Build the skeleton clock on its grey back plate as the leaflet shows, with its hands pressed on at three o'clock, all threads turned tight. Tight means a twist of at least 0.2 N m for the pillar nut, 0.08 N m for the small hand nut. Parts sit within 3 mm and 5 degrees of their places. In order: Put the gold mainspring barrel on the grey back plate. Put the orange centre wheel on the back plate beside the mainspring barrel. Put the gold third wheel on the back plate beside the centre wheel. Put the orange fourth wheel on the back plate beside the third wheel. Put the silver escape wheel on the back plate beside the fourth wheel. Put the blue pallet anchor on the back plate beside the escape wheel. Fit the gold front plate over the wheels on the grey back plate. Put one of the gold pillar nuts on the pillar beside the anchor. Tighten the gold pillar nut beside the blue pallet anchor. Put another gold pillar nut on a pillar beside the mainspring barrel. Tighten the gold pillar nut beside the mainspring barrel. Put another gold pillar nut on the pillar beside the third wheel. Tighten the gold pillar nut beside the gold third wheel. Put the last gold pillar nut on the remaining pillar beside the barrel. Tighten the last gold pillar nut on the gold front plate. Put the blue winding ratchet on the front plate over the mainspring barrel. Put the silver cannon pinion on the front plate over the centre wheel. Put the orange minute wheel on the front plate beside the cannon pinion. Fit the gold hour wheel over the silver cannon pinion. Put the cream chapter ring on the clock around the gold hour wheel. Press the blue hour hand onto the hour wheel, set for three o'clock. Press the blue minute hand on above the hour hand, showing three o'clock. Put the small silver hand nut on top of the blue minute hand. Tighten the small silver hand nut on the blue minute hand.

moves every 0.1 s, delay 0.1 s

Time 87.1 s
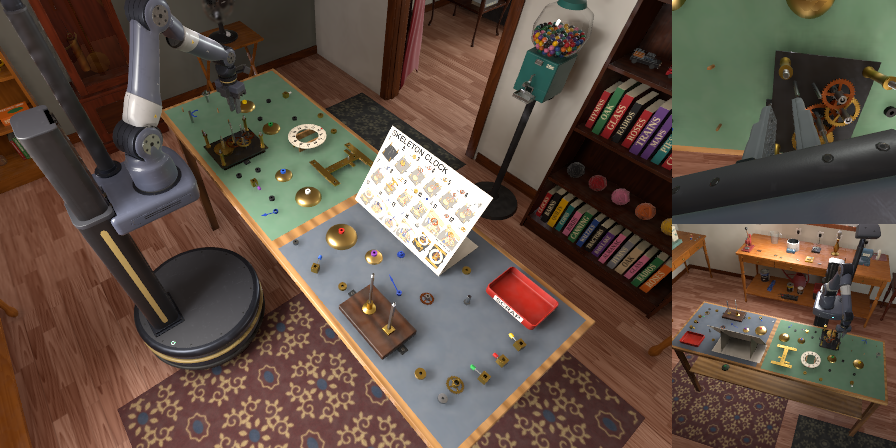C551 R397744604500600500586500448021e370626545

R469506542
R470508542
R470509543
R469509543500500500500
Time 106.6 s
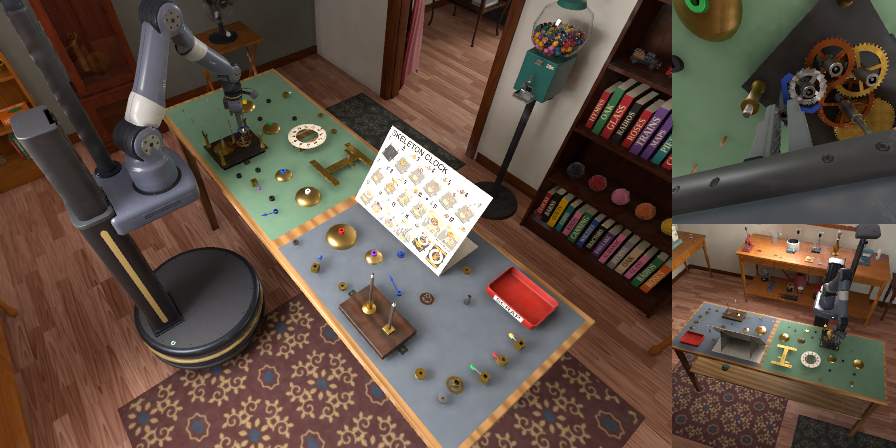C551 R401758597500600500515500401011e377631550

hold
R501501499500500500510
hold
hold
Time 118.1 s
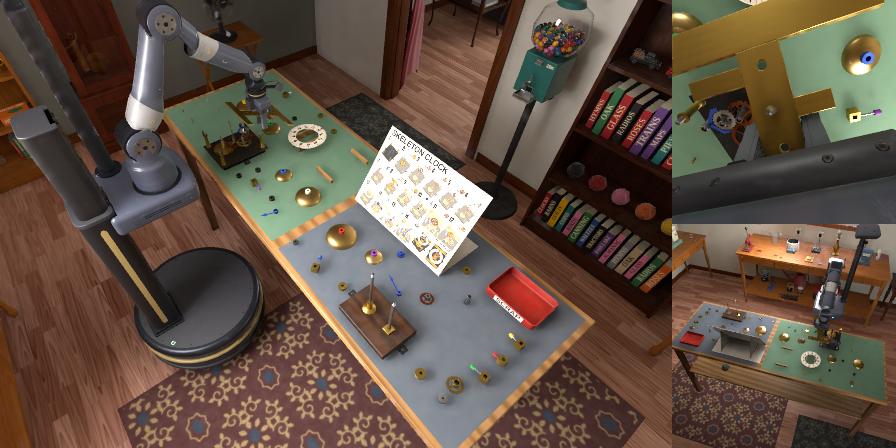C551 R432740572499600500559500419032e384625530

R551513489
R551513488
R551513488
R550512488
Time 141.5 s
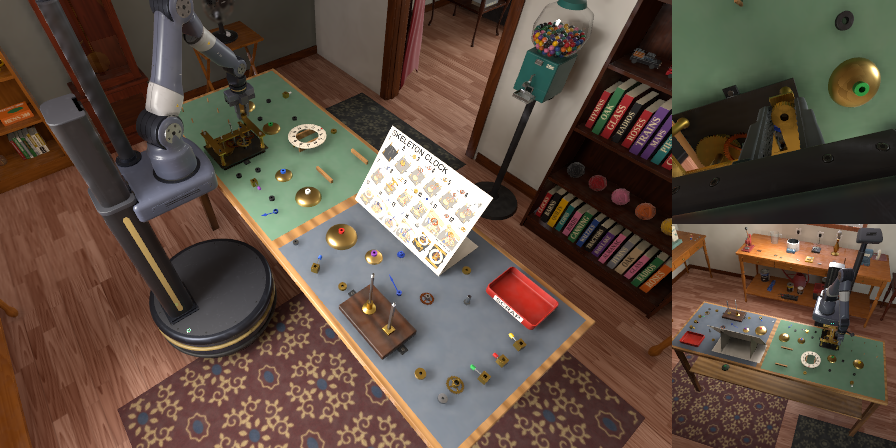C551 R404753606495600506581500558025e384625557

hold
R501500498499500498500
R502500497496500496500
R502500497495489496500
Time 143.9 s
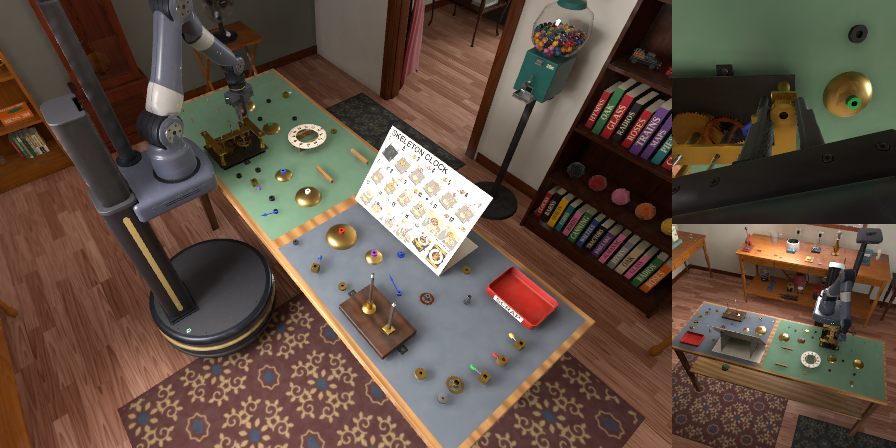C551 R404754605500600500570500572026e383626558

R500500500501555500500
R501500500501554500500
R501500500500555501500
R501500500500555501500
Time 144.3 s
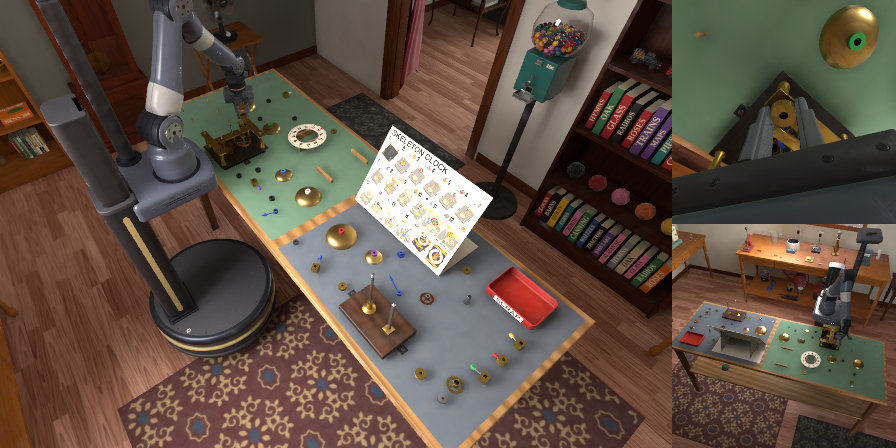C551 R404754605500600500600500499025e383626558

R501500500501555500500
R501500500501555500500
R501500500501555501500
R502500500501555501500
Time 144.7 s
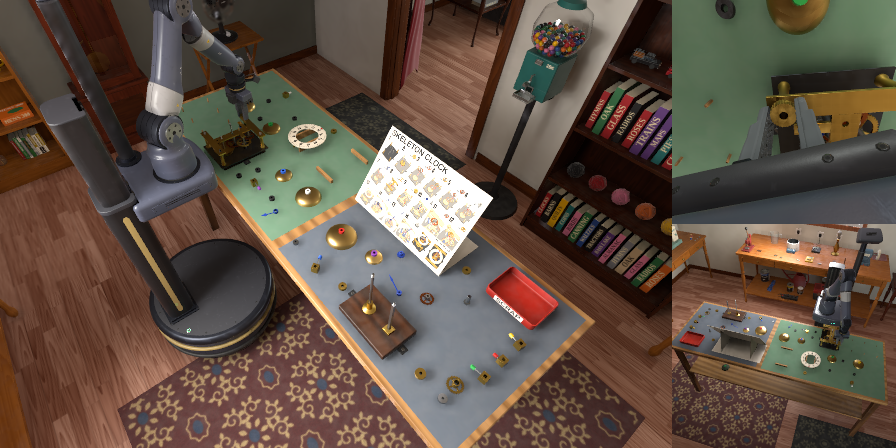C551 R404754605500600500568501427025e383626558

R502500500500555500500
R502500500500555500500
R502500500501554500500
R502500499501555500500
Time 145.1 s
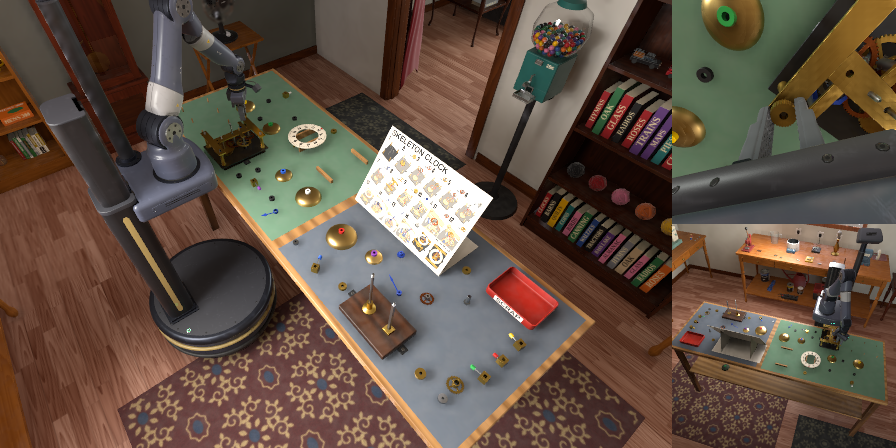C551 R404754605499600501493501400025e384626558

R502500499500556500500
R502500499500555501500
R502500499501554500500
R502500499500531500510
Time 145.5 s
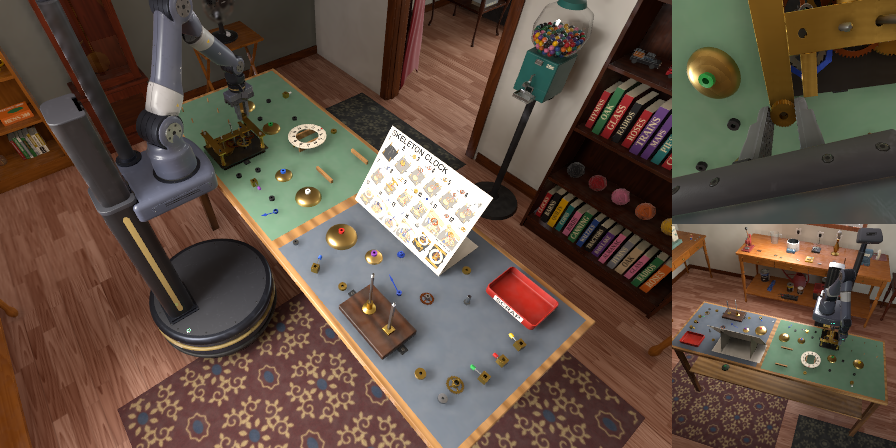C551 R404754606499600501423500437025e384626558

R501500499500487500509
R501500498500456500500
R500500498501446500500
R501501498501445500500
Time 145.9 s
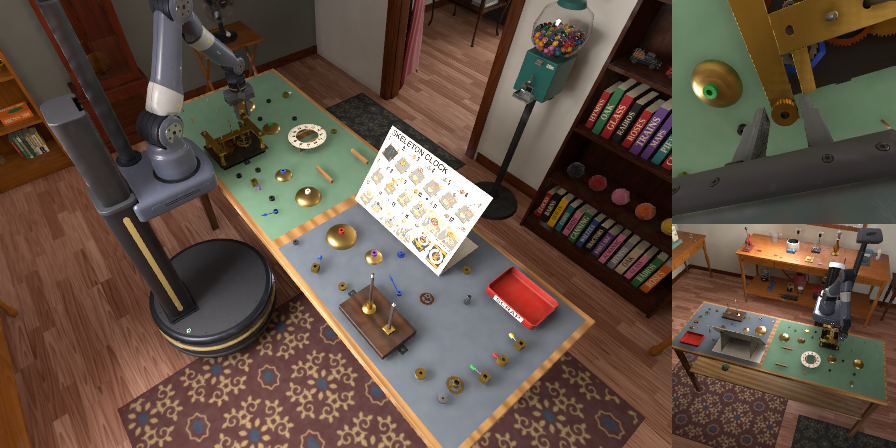C551 R404754606499600501425500434035e384625558

R501501498500445499500
R501501499500446499500
R500500499500446500500
R500501498500445500500
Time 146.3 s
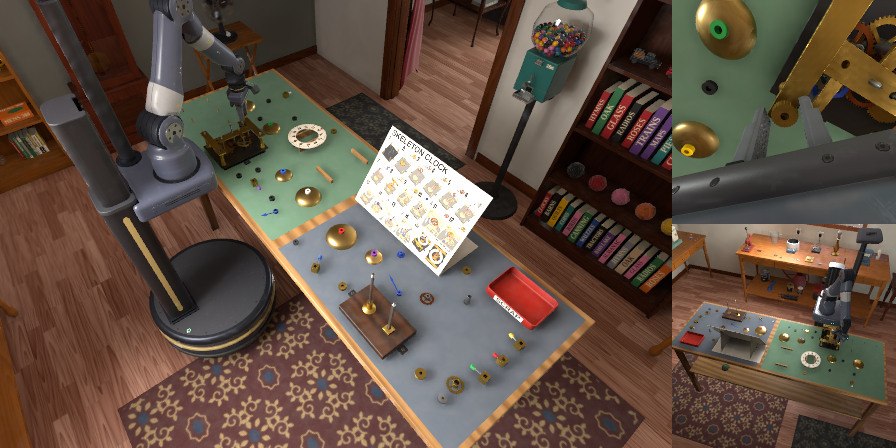C551 R404754606500600501497501400034e384625558

R501501498500445500500
R501501498500446500500
R501500499501445500500
R501501499501445500500
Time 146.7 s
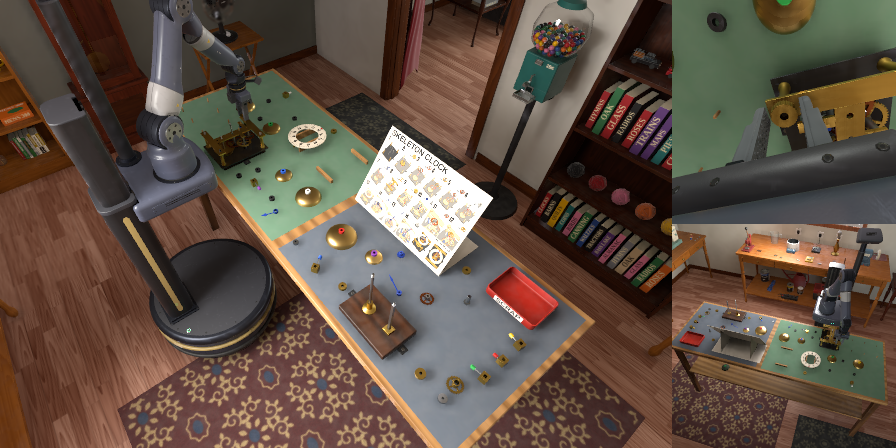C551 R404754606499600501570501429034e384626558

R501501498500445499500
R501501498500445499500
R500500499500445500500
R500500499500446500500
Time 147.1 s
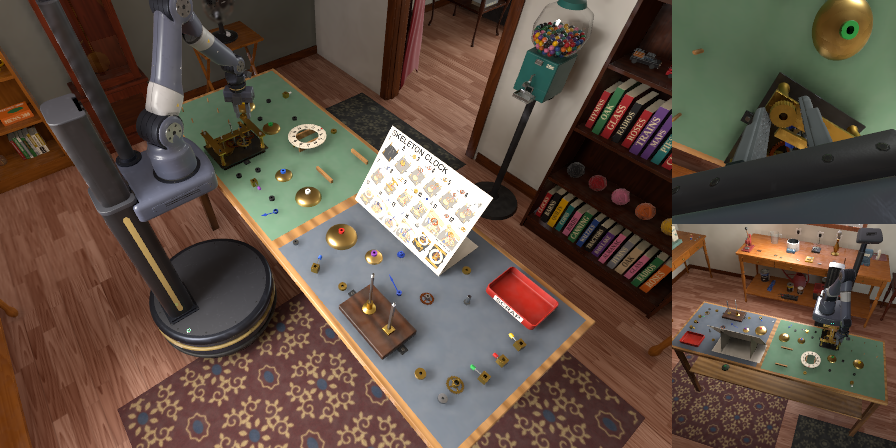C551 R404754606500600501600500503034e384626558

R501501499500445500500
R501501498500445500500
R501501498501445500500
R500501498501446500500
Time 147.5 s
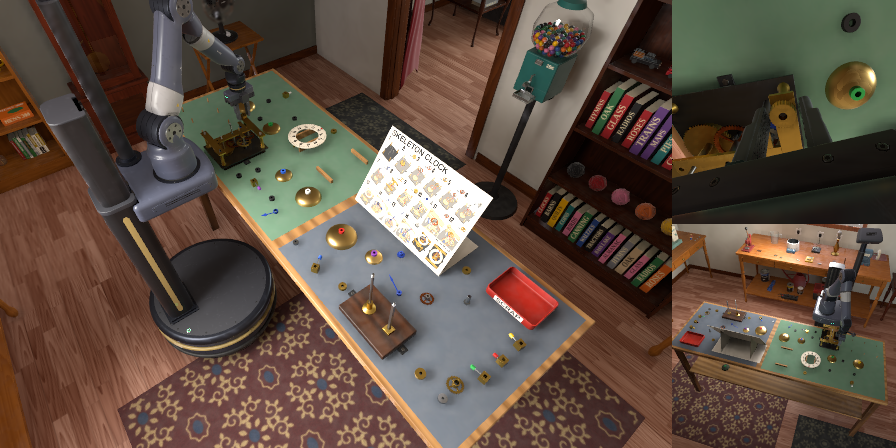C551 R404754606500600500566500575034e384626558

R501501499500446499500
R501500499500445499500
R501500499500445500500
R501501498501444500500
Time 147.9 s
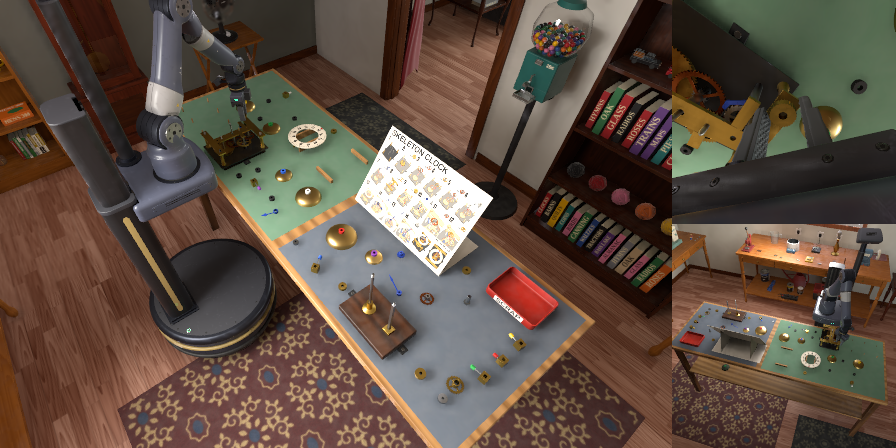C551 R404754606500600501492499600034e383625558

R501501499501445500500
R500500499500457500500
R500500499500479500500
R501501498
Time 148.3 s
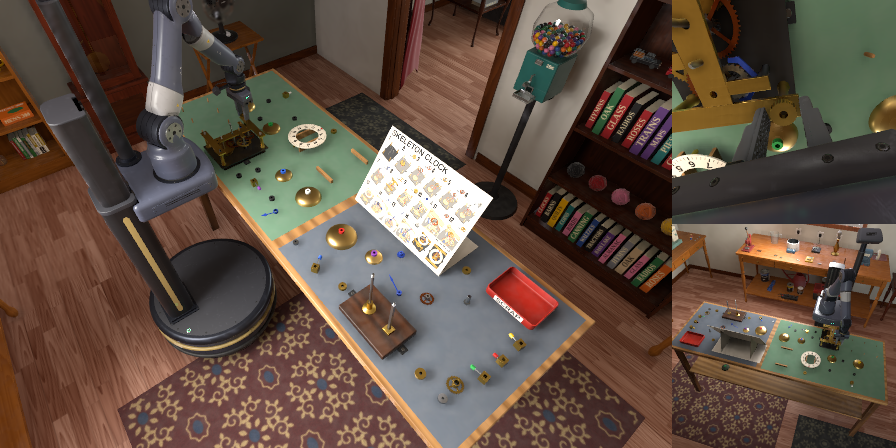C551 R404754606500600501426499567034e383625558

R501501498
hold
R500501499500512500481
R501501498500534500500
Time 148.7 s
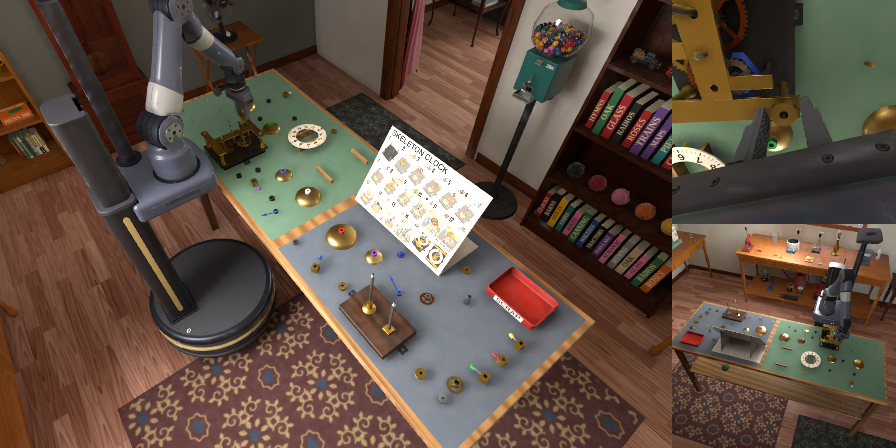C551 R404754606500600501423499564034e383625558

R501501498500549500500
R500501499500554501500
R500501499500554501500
R500500499500555501500
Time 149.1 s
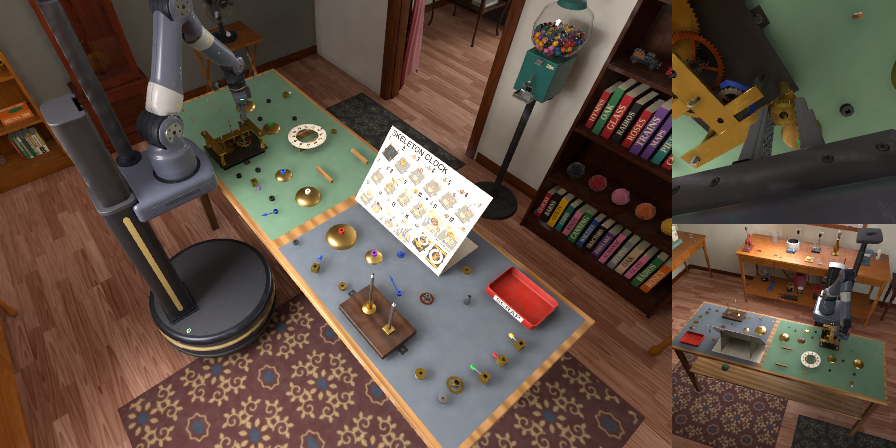C551 R404754606500600501475499597026e383625558

R500500499500555501500
R500500499500555501500
R500500499500555501500
R500500500500554501500
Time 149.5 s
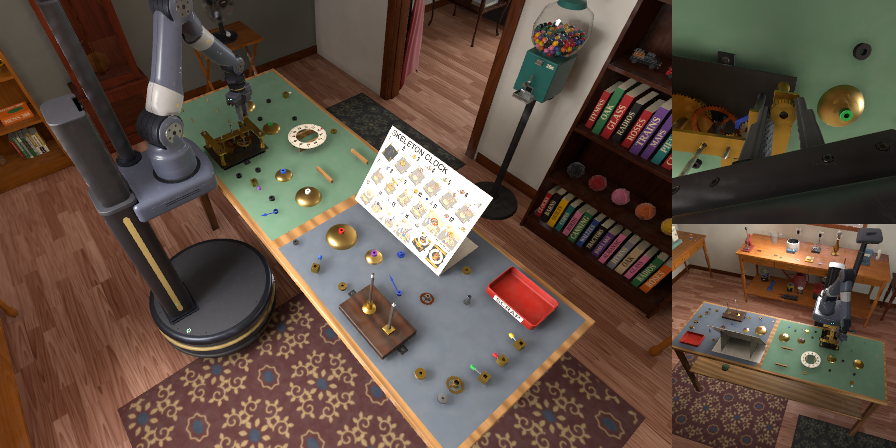C551 R404754605500600501554499584026e383625558

R500500500500555501500
R500500500500555501500
R501500500500555501500
R501500500501555501500
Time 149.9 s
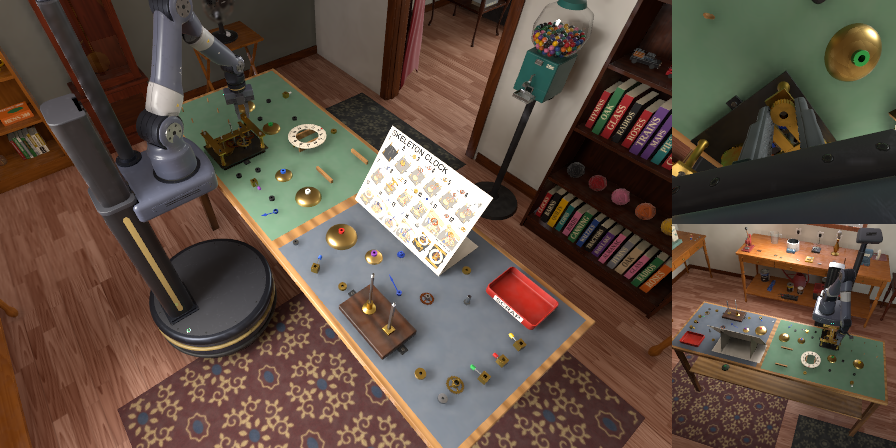C551 R404754605500600500598500519026e383626558

R501500500501555501500
R501500500501555501500
R501500500501555501500
R501500500501555501500
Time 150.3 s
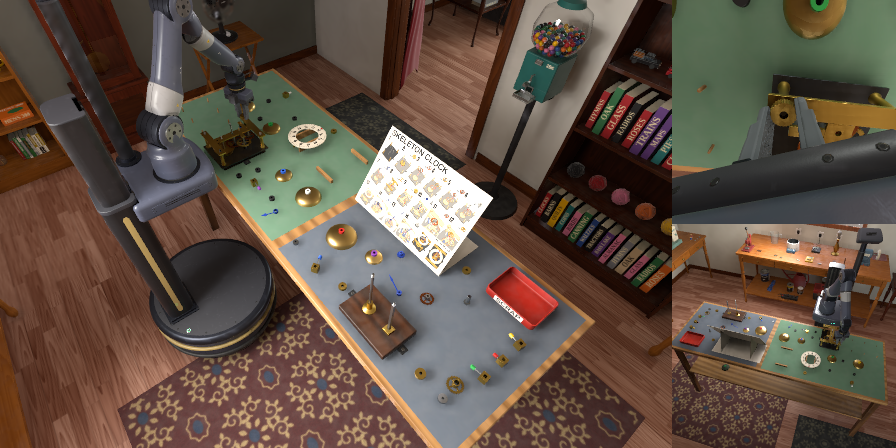C551 R404754605500600500581500442026e383626558

R502500500501554501500
R502500500501555501500
R502500500501556500500
R502500500500555500500
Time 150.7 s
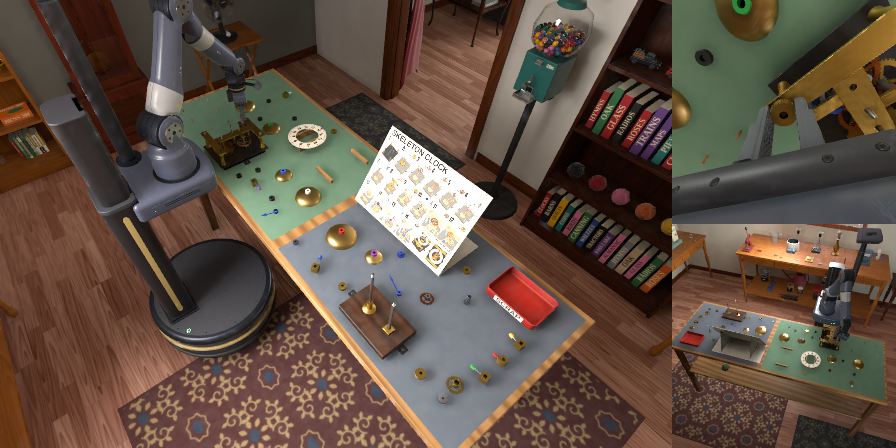C551 R404754605499600501514501401026e384626558

R502500499500555500500
R502500499500555500500
R502500499500554500500
R502500499500555500500
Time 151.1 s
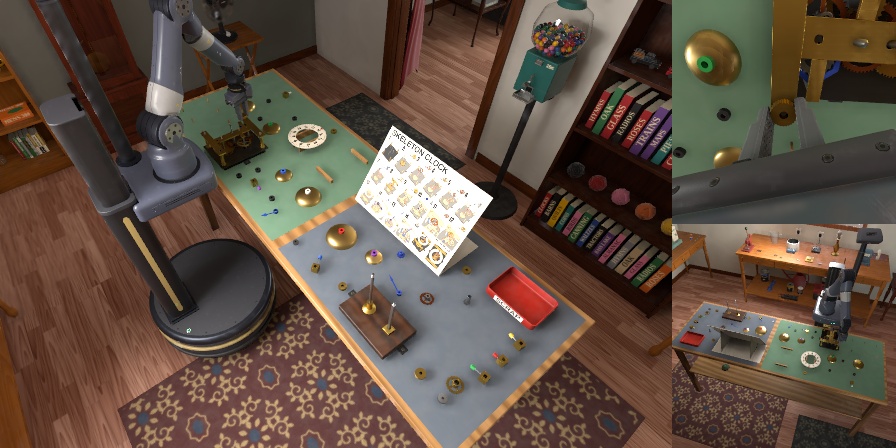C551 R404754606499600501437501422026e384626558

R502500499500531500510
R501500499500487500509
R501500498500456500500
R500500498500446500500
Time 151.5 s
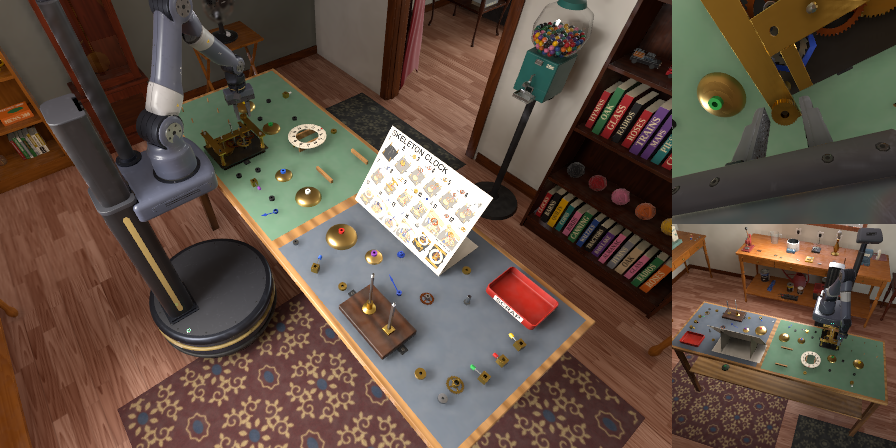C551 R404754606500600501413501450035e383625558

R500501498500445500500
R501501498500445500500
R501501499500446500500
R501501499501445500500
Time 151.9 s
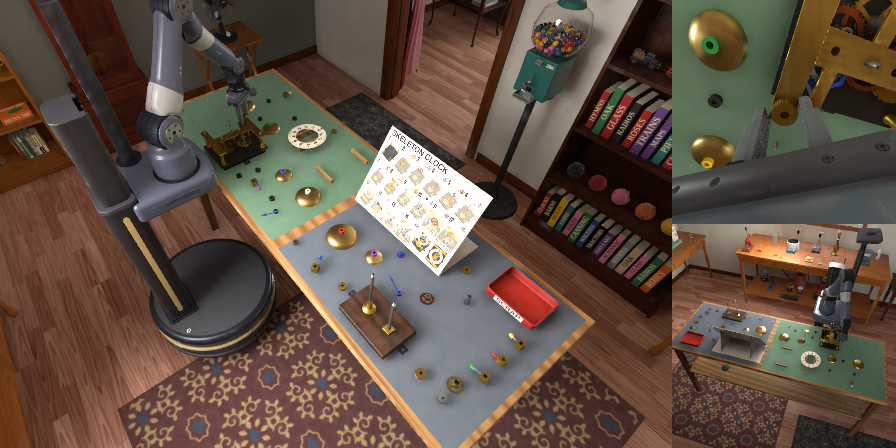C551 R404754606499600501476501403035e384625558

R500501498501444500500
R501500498500445500500
R501500498500446499500
R501501499500444499500
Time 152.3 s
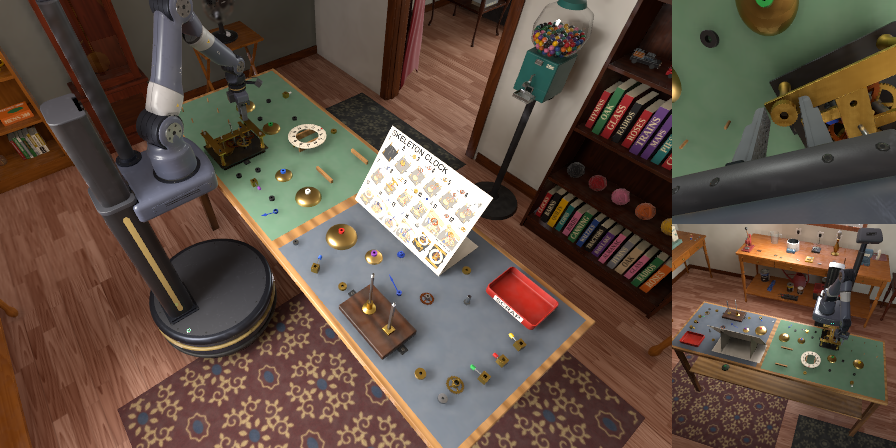C551 R404754606499600501554501416035e384625558

R500501499500445500500
R501501499500445500500
R501501498500445500500
R501501498500445500500
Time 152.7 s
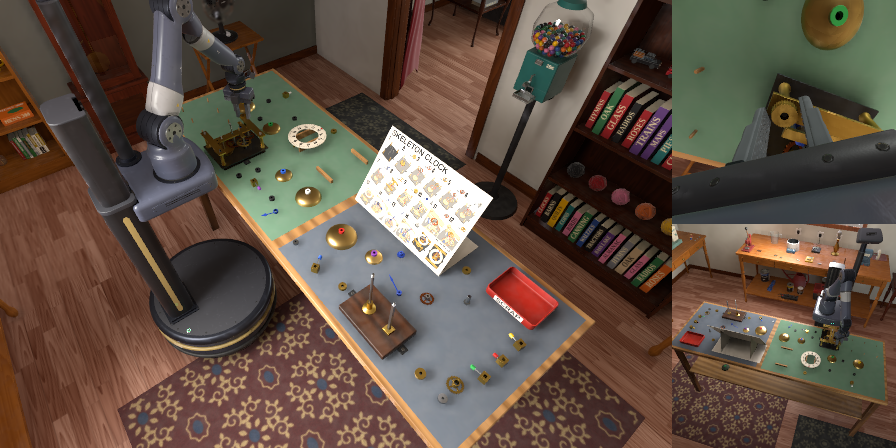C551 R404754606499600501598501482035e384626558

R500500498501445500500
R500500499501445500500
R501501499500445499500
R501501499500445499500
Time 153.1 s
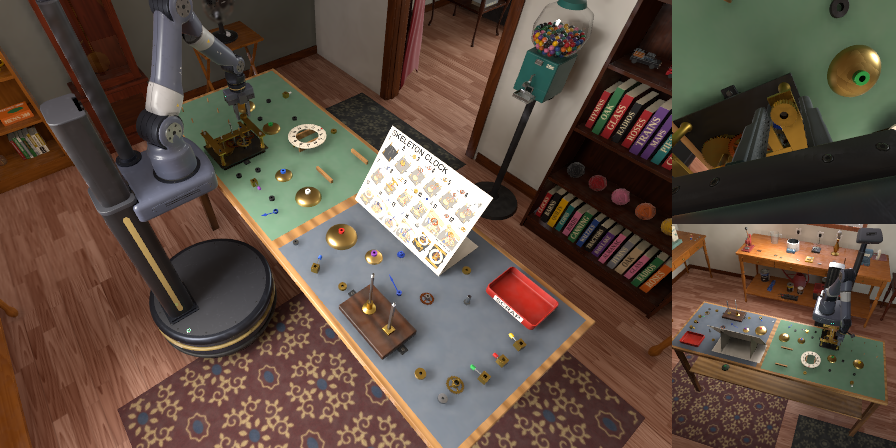C551 R404753606499600501580500559035e383625558

R501501498500445500500
R501501498500446500500
R501501499501446500500
R500500499501445500500
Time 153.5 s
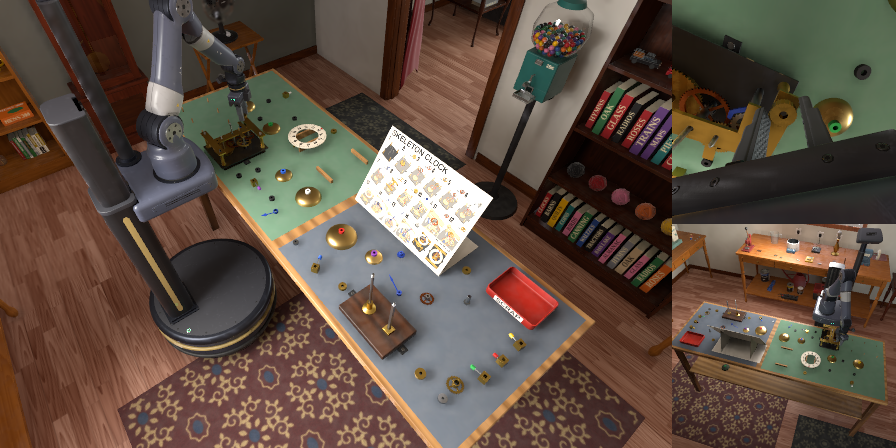C551 R404754606500600500512500599035e383626558

R501500498500445499500
R501501498500445499500
R501501499500470500481
R500501499500512501500
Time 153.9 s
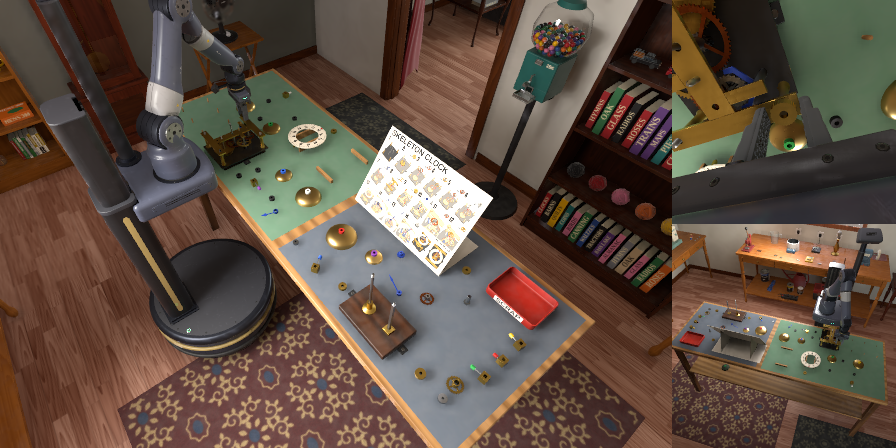C551 R404754606501600501436500577035e383625558

R500500499500544501500
R500501498500554500500
R500500499500555500500
R500500499500555501500
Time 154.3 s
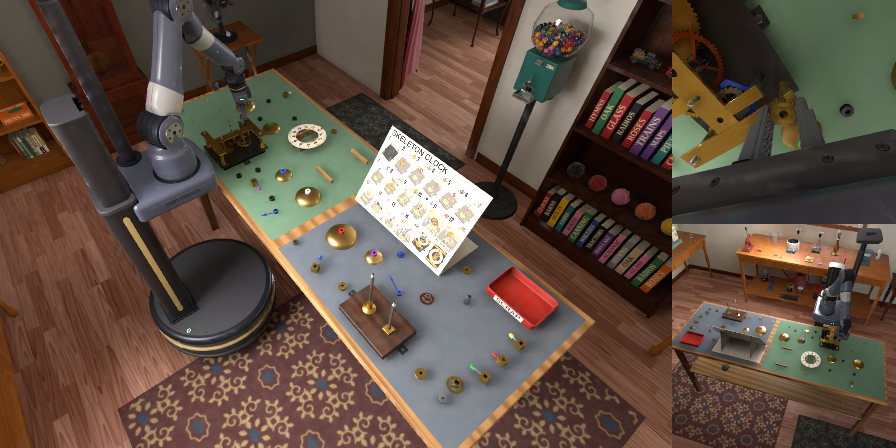C551 R404754606500600501475499597026e383625558

R500500499500556501500
R500500499500556501500
R500500499500555501500
R500500500500556501500
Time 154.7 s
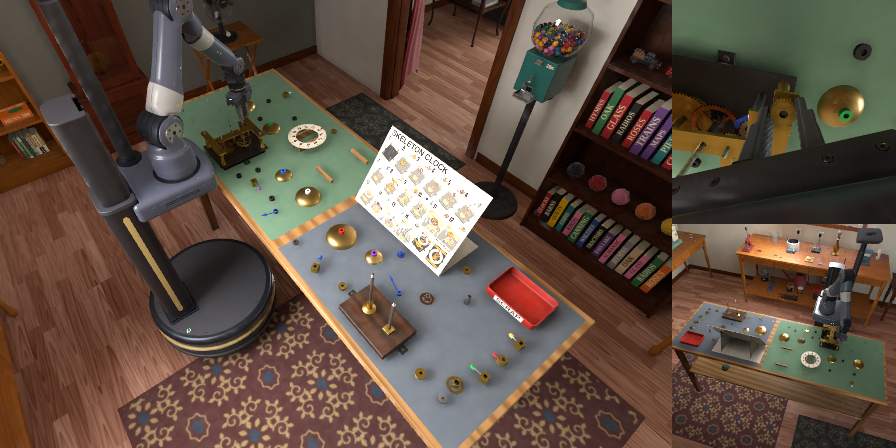C551 R404754605500600500553500585026e383626558

R500500500500555501500
R500500500500556501500
R501500500500555501500
R501500500501556501500
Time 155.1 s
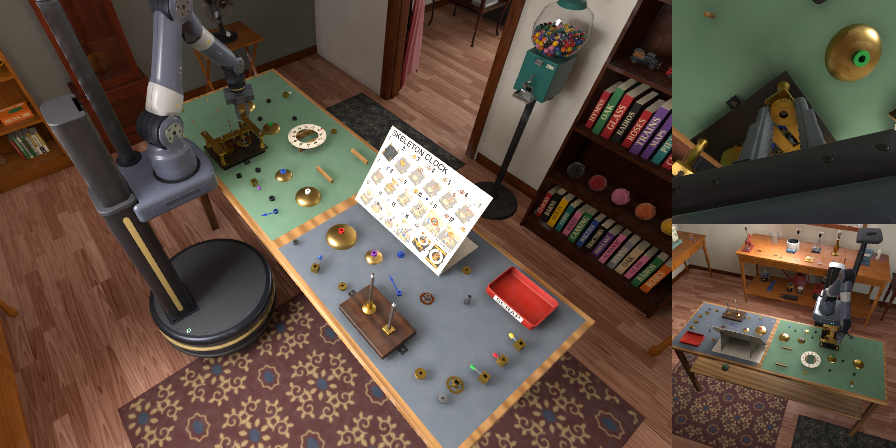C551 R404754605500600500598500520026e383626558

R501500500501556501500
R501500500501556501500
R501500500501556501500
R501500500501555501500
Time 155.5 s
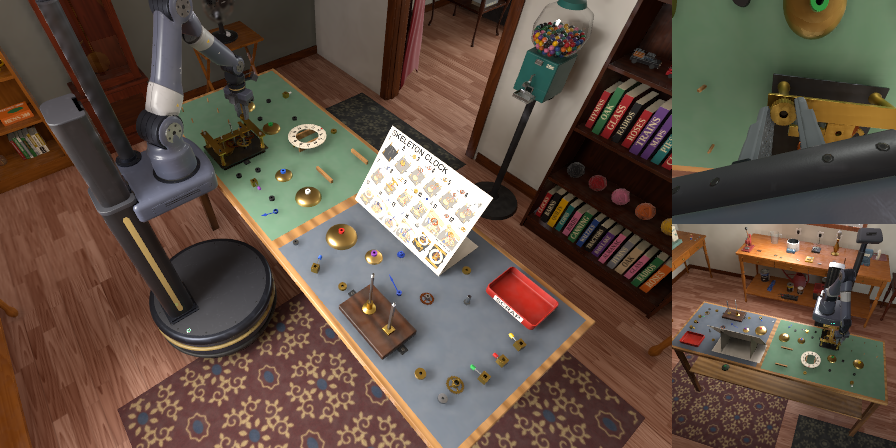C551 R404754605500600500581501442026e383625558

R502500500501556501500
R502500500501554501500
R502500500501555501500
R502500500500555500500
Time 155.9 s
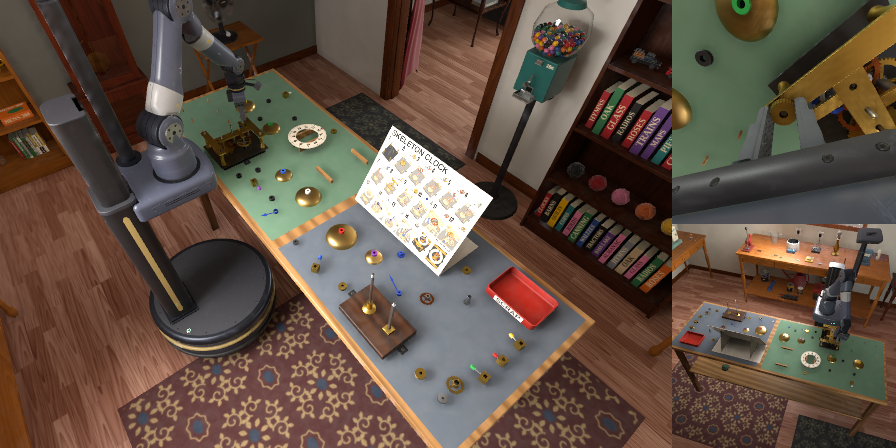C551 R404754605499600501513501401026e383626558

R502500499500556500500
R502500499500555500500
R502500499500554500500
R502500499500555500500
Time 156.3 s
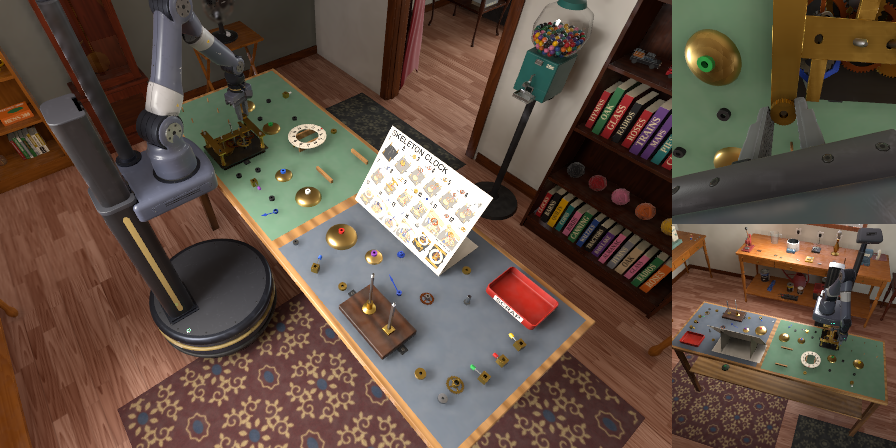C551 R404754606500600501437501422026e383625558

R502500499500543500500
R502500498500521500500
hold
hold
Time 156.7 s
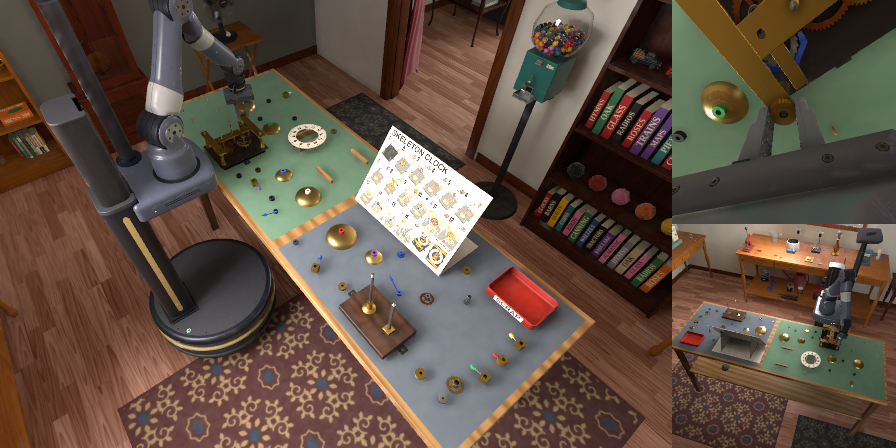C551 R404754606500600501404500470026e383625558

R501500498500477500510
R501500498500455500508
R501500498500445500500
R501500499500445500500
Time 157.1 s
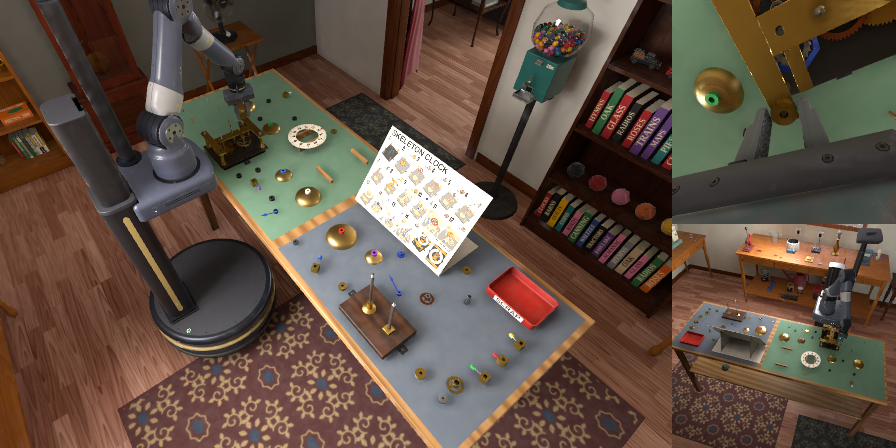C551 R404754606500600501418501442034e383625558

R501500499500444500500
R501501498501445500500
R501501498501446500500
R501501499500445500500
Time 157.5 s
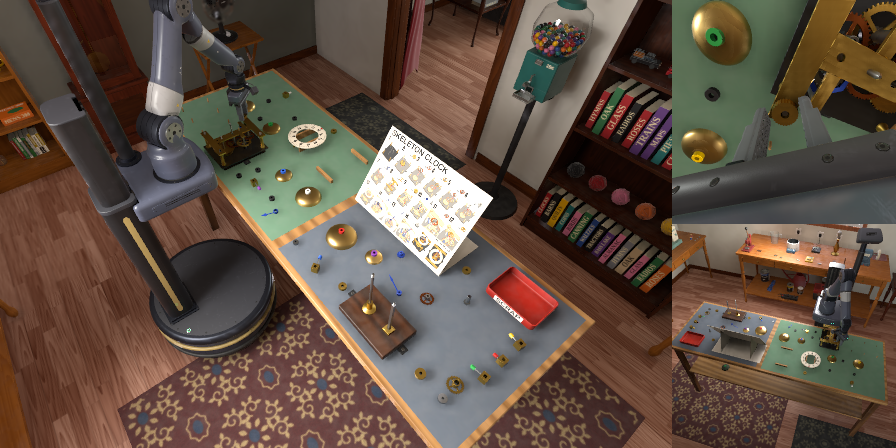C551 R404754606499600501486501401034e384625558

R500501499500446499500
R500501498500445499500
R501500498500445500500
R501500499500446500500
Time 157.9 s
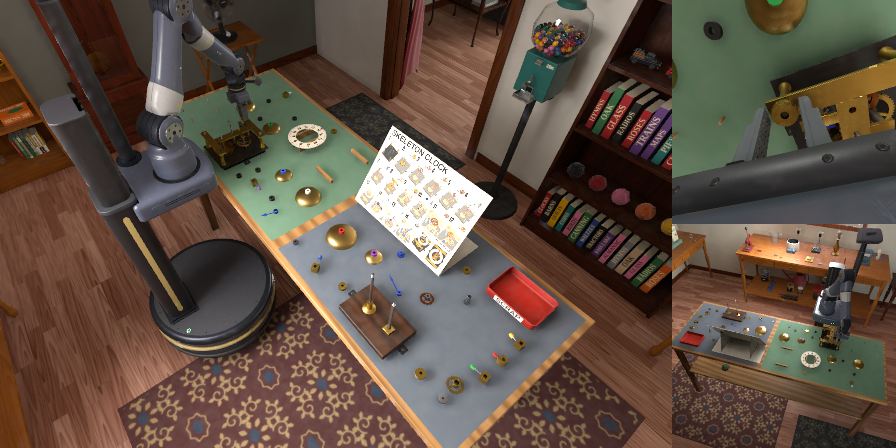C551 R404754606500600501563501422034e383625558

R501501499500445500500
R500501498500445500500
R501501498500445500500
R501501498501445500500
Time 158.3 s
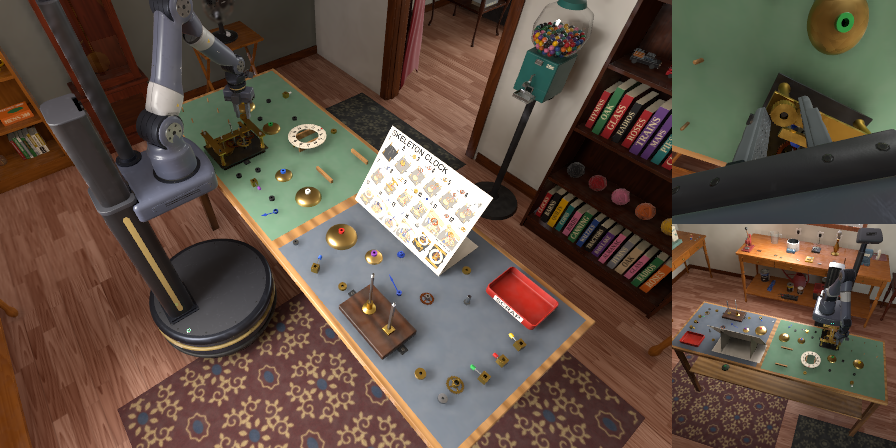C551 R404754606499600500600501492034e384626558

R501501499501446500500
R501500499500445499500
R501500499500446499500
R500501499500446500500
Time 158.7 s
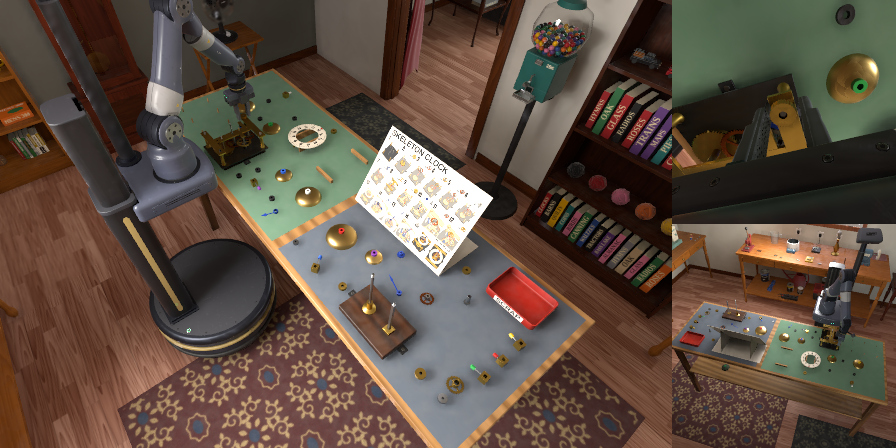C551 R404754606500600500574500568034e383626558

R500501498500445500500
R501501498501445500500
R501500498501445500500
R501500499500445499500
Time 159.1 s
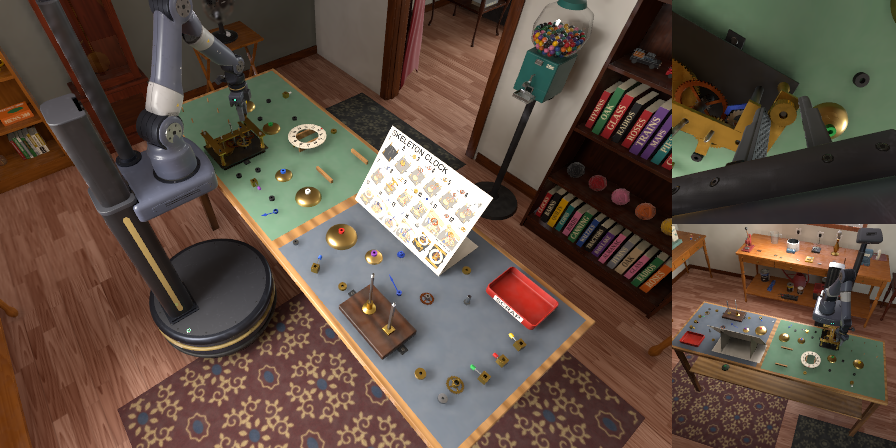C551 R404754606500600501502499600034e383625558

R500501499500445499500
R501501499500452500482
R501501498500491500500
R501501498500532500500
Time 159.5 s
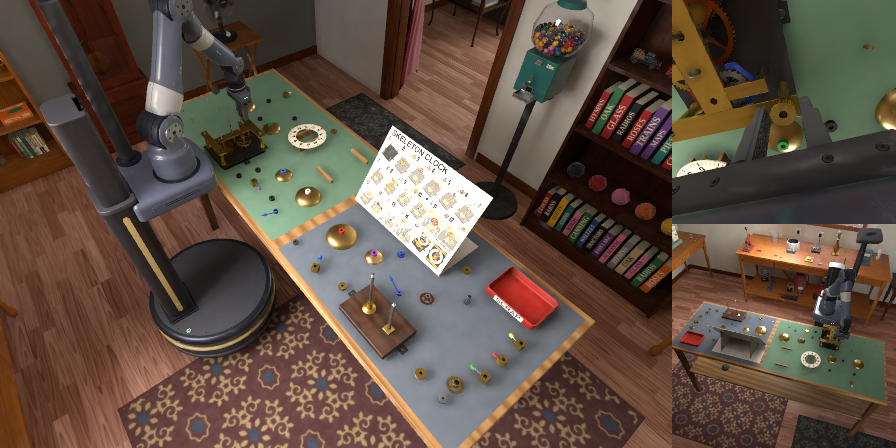C551 R404754606500600501431500572030e383625558

R500501498500551501500
R500501499500555501500
R500501499500555501500
R500501499500554501500
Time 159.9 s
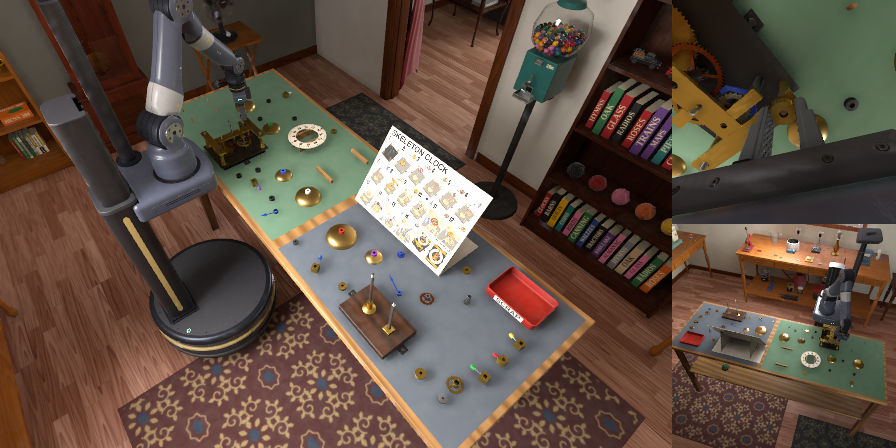C551 R404754606500600500486500599025e383625558

R500501499500554501500
R500500499500554501500
R500500500500555501500
R500500500500555501500
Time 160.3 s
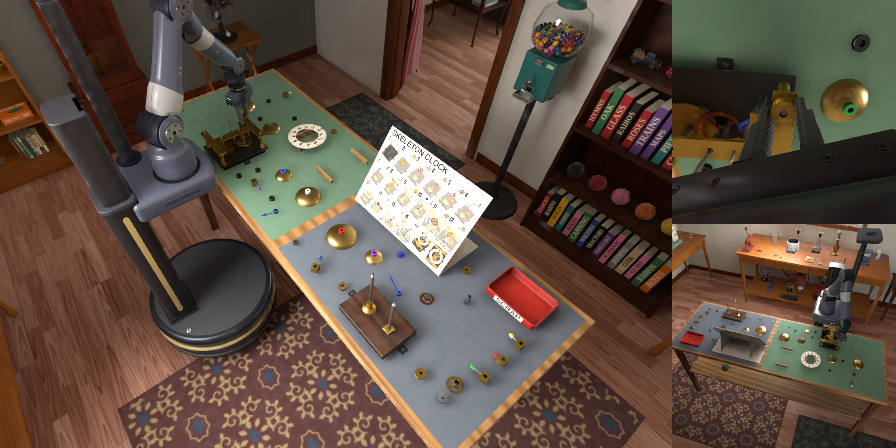C551 R404754605500600500561500579025e383626558

R500500500500555501500
R500500500500554501500
R501500500500555501500
R501500500501555501500
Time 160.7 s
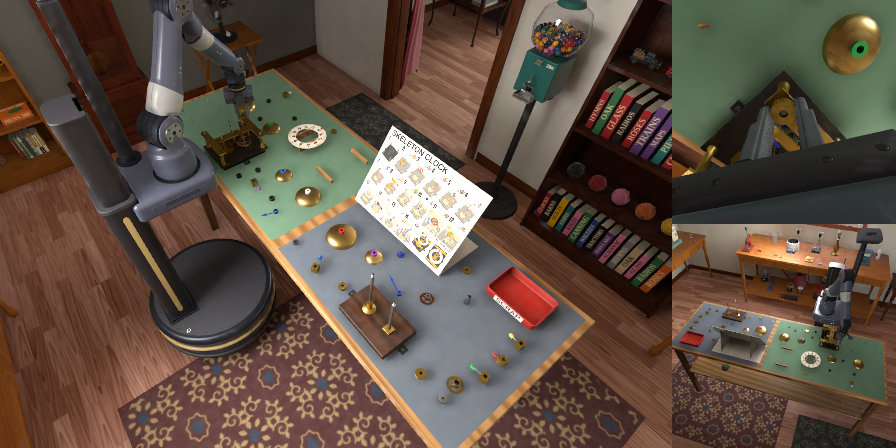C551 R404754605500600500600500509025e383626558

R501500500501555501500
R501500500501555501500
R501500500500555501500
R502500500500555501500
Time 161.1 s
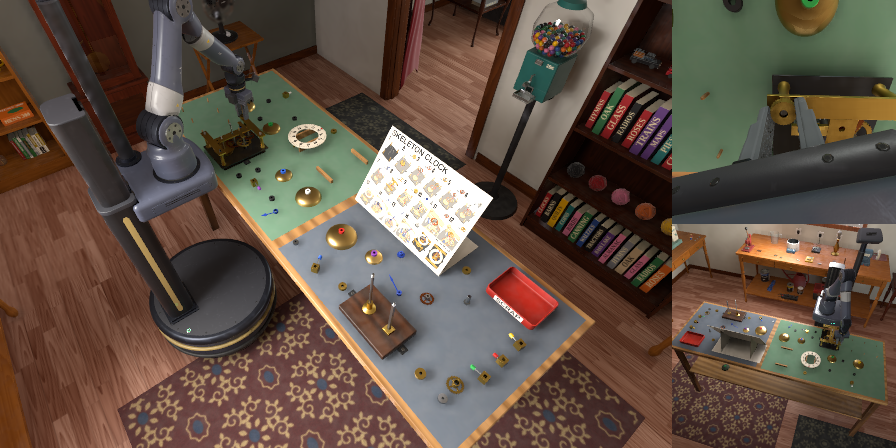C551 R404754605499600500575501434025e383625558

R502500500501555500500
R502500500501556500500
R502500500501556500500
R502500499500556500500
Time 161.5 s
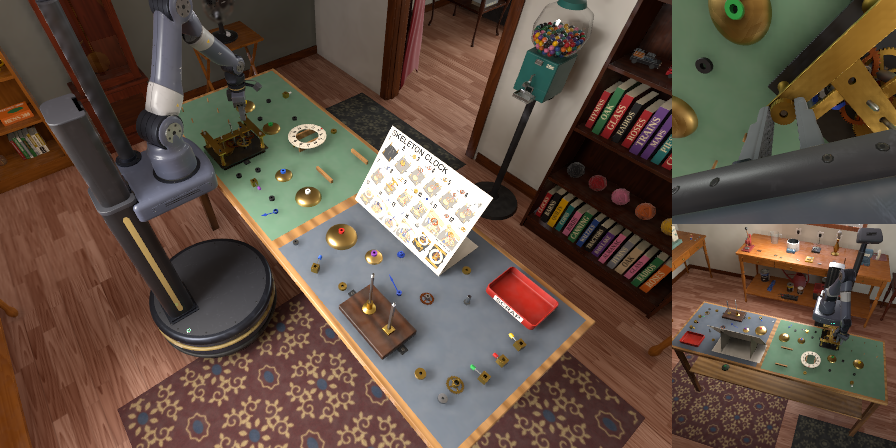C551 R404754605499600501504501400025e384626558

R501500499500556501500
R501500499500556501500
R501500500500555500500
R501500500500552500500
